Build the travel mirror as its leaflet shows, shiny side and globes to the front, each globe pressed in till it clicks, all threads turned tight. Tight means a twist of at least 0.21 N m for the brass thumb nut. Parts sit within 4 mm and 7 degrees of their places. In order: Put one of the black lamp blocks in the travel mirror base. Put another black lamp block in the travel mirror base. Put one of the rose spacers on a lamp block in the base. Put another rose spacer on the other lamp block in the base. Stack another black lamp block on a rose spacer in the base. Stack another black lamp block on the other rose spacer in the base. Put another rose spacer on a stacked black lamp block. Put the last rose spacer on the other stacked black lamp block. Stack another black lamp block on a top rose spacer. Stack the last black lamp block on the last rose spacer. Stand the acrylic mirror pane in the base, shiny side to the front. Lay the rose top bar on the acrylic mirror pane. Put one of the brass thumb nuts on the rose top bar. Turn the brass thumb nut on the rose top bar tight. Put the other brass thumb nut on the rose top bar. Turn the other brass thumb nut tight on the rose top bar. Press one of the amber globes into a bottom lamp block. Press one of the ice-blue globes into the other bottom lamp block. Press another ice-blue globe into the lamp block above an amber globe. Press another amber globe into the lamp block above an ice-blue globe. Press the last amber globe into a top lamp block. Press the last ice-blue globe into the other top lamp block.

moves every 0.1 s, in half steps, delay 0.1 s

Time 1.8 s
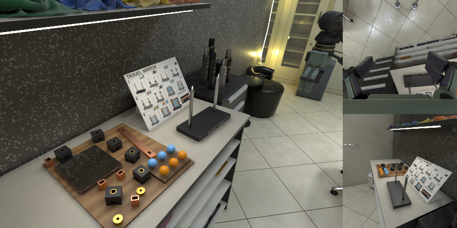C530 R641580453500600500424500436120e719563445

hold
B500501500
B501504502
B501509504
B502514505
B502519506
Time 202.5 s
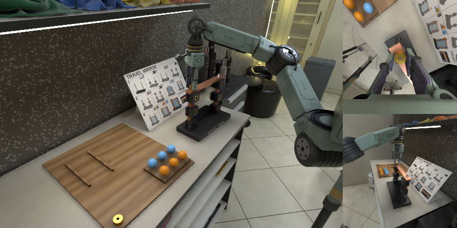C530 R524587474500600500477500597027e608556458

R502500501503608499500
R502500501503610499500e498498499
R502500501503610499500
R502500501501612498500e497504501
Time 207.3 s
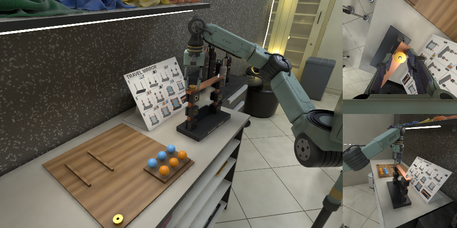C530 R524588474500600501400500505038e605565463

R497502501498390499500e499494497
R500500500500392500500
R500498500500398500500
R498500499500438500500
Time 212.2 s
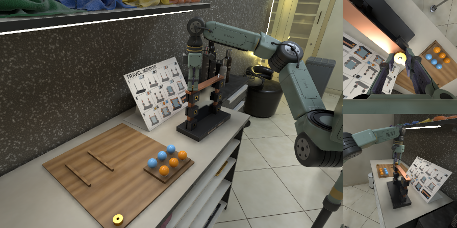C530 R524588474500600500500500400027e608551456

R503500503500500500511
hold
hold
R500500500
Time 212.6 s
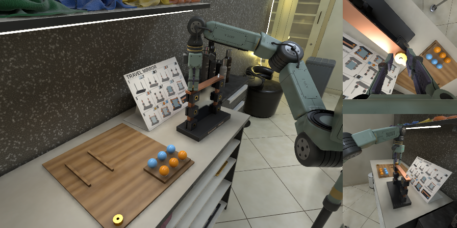C530 R524588475500600500499500400035e609551456

hold
hold
R500500500500476500500
R500500500498434499500
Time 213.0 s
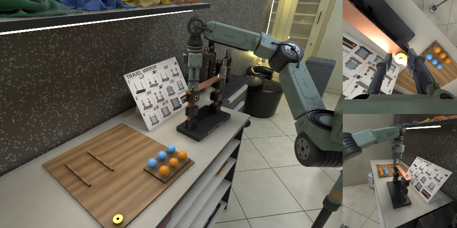C530 R524588474500600500502500400038e608551456

R498500499499404497500
R500500500500394500500
R500500500500392500500
R500500500500396500500
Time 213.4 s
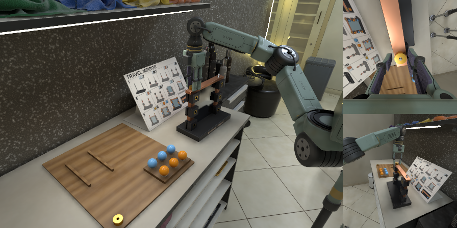C530 R524588474501600500567499426038e607556458

R499500497500396500500
R500500500500394500500e490528513
R500500500498396499500
R500502500498394499500
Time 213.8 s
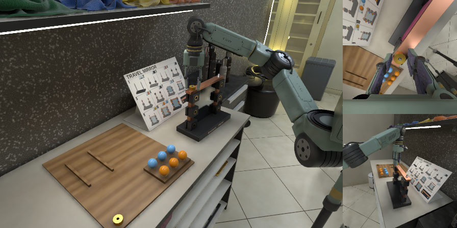C530 R524588474501600500600499497038e605561461

R501500498500396500500
R501500498500394500500e501502503
R500500500500394500500
R502500501500396500500
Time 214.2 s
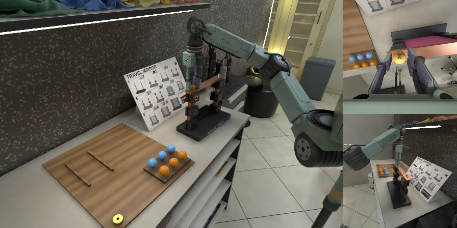C530 R524588474501600501572499570038e604565463

R500502500500394500500e503498499
R500500500500394500500e504490495
R502498501500396500500
R500500500498396499500e503496499
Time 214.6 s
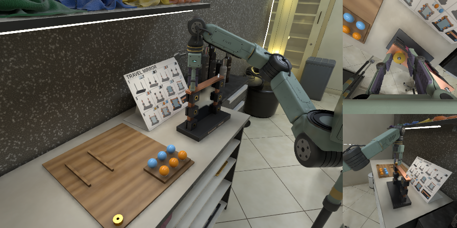C530 R524588474500600502499498600038e605565463

R500502500498394499500
R502498501500394500500
R500500500500396500500e503496499
R499500502500392500500
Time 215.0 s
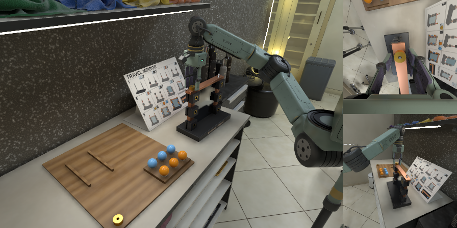C530 R524588474500600501427499569038e605566463

R500500500500396500500e500498500
R500500500498392499500e502494496
R500500500500394500500
R500500500500394500500e497504501
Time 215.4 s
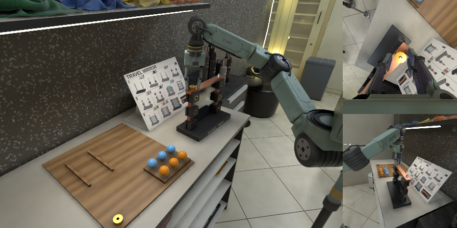C530 R524588474500600500400500496038e605565463

R500500500500416500500e502490496
R499500502500462500500
R500500500500490500500
hold
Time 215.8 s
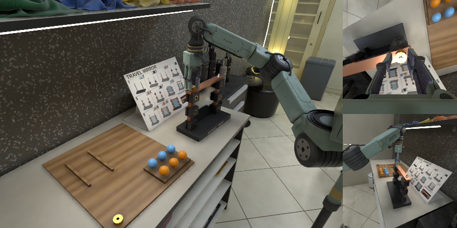C530 R524588474500600500413500450038e605564463

hold
R500500500500500500474
hold
hold
hold
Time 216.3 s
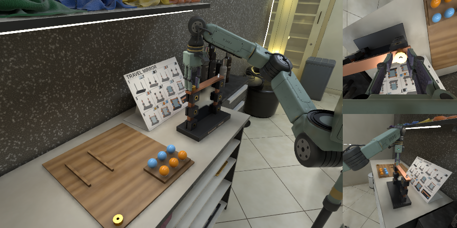C530 R524588474500600500414500450033e605564463

hold
hold
hold
hold
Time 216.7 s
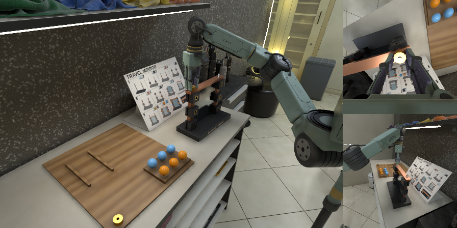C530 R524588474500600500414500450028e605564463

R504500502501522498500
R503500499501562498500
R503500499501588498500
R503500499501596498500
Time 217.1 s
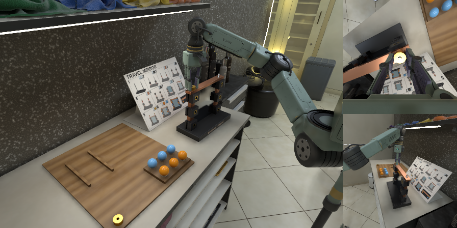C530 R524588474500600500405500468028e606563462

R503500499501598498500
R503500499501598498500
R501500498501596498500e509470484
R501500498500596500500e505478489
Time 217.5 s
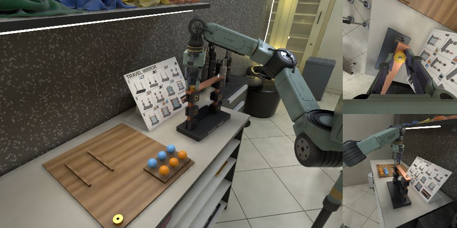C530 R524588474500600500408499540028e608559460

R501500498500596500500e499496497
R501500498500594500500
R498500499500594500500e496502500
R498500499501596498500
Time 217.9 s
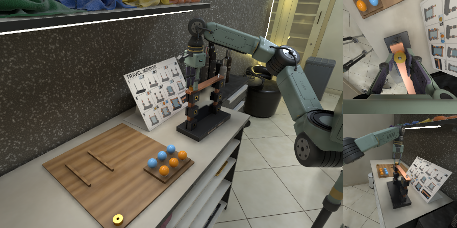C530 R524588474500600501458499591028e608556458

R498500499500594500500e496496498
R500500500502586501500e500506504
R502500501500580500500
R503498499500580500500e500500500
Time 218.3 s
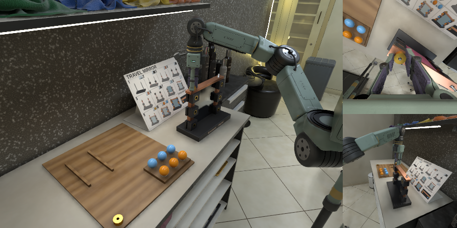C530 R524588474500600501524499597027e608556458

R503498499501580498500e497506503
R501498498501584498500
R501500498500584500500e500492496
R499500502502582501500e499502502
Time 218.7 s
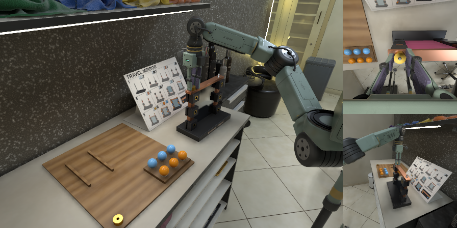C530 R524588474501600501574499567028e607556458

R501500503500582500500
R502500501501582498500e500492494
R501500498501582498500e496504500
R501500498501582498500
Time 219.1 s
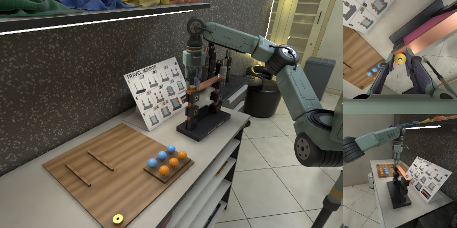C530 R524588474501600500599499513027e607555458

R500500500500584500500e501498498
R502500501500582500500e500508504
R500500500500564500500
R501500498500532500500
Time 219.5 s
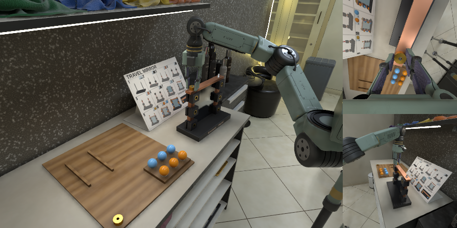C530 R524588474501600500589499455028e607556458

hold
hold
R499500497500502500518
hold
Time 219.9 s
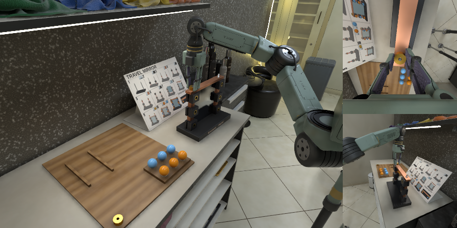C530 R524588474501600500582499443027e607556458

hold
hold
hold
hold
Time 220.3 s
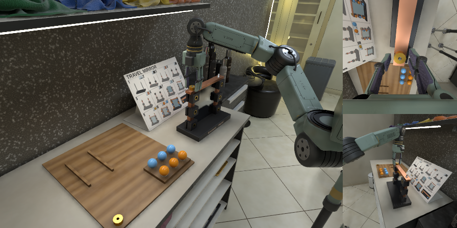C530 R524588474501600500582499443045e607556458

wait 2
R496478494500496500500
R490462483498494499505
R476468453498484499500
R461488426500474500500
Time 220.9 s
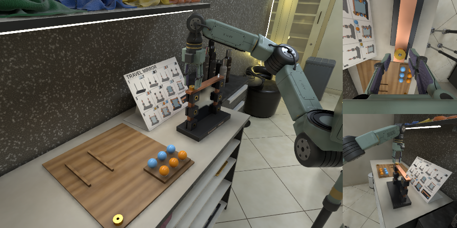C530 R523584472501600500583499445045e605554457

R454502410499470502500
R451510407499468502500
R453514408497468501500e456510497
R453518408497468501500
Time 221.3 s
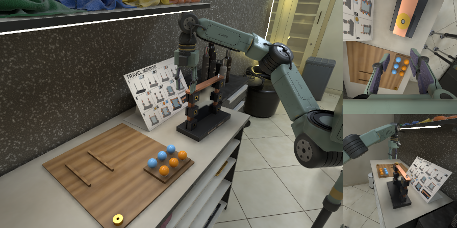C530 R513583454501600500593499464050e598553455

R452520410499468502500
R452520410499470502500
R452522410497470501500
R453526408497468501500
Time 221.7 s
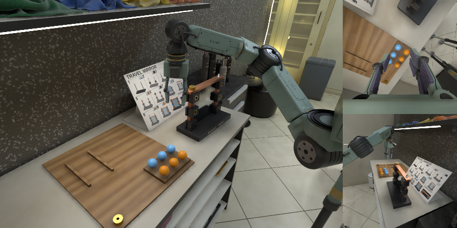C530 R503587434500600499599500487050e587555452

R454528410499468502500
R454528410499470502500
R455528413500470500500
R454532412500468500500
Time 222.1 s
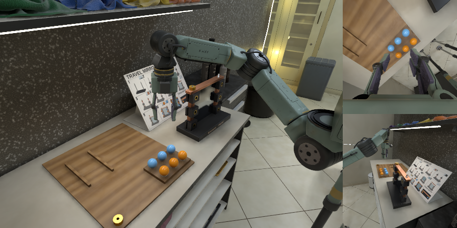C530 R493593414500600498599500511050e573557447

R455534413499470502500
R455536413499470502500e439526460
R455536415499470502500e436528455
R455540413499470502500
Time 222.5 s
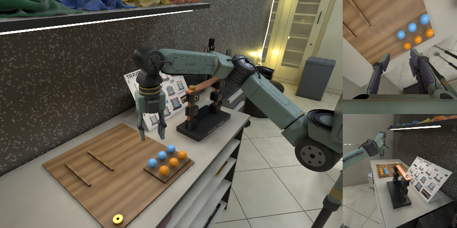C530 R483600395501600499594500534050e559561438

R457538416499470502500
R457542416502470501500
R455544415502470501500
R456544417501470503500
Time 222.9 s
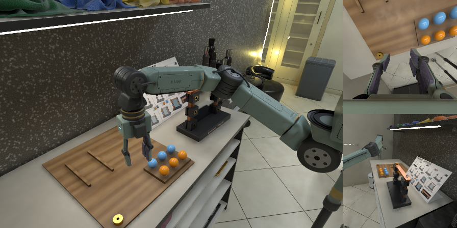C530 R473609376501600499584499555050e546567425

R457546416499470502500
R461548421499474502500
R467558437501478503500
R477564456501484503500
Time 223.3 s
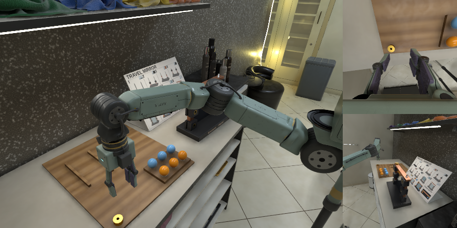C530 R463620357501600500569499572050e535573410

R487554478499492502500
R495536491
R498520499
R499508502500500500500
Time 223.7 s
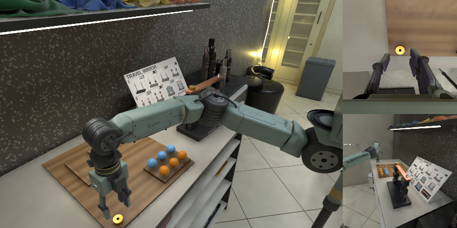C530 R460631351501600500564499577050e532579405

hold
hold
hold
R502514501
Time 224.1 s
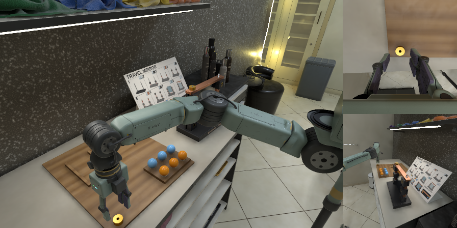C530 R460632351501600500564499577050e532580405

R502532501501500503500
R501544503
R501544503
R499538502
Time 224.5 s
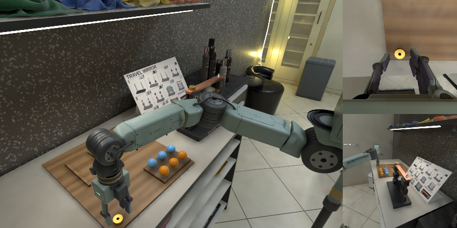C530 R460639351499600501564500577050e532582407

R500528500500500500466
R500516500
R500508500
hold
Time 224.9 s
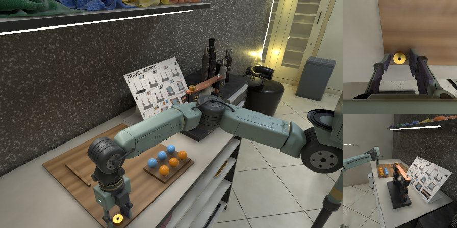C530 R460645352499600501564500577043e531585407

hold
hold
hold
hold
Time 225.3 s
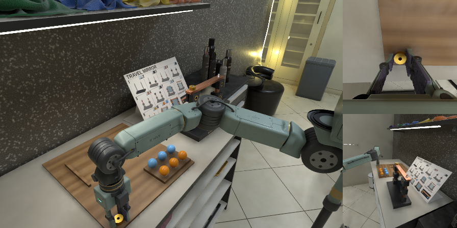C530 R460645352499600501564500577028e531585407

hold
R500476500
R502450501
R507426505500496500500
